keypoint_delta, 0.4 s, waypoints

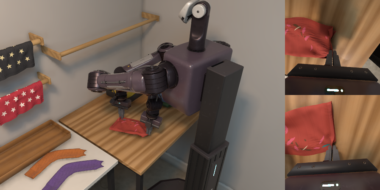R -102 1008 1310, 0 100 -7, -90 3 44, 3. L 62 991 1148, -10 99 9, 91 13 -39, 2. Base. Camera 1822, 1 54 84, 100 -3 0

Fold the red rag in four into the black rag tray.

R499502499499500504507500500 L503501500501500499493499501 B500500500
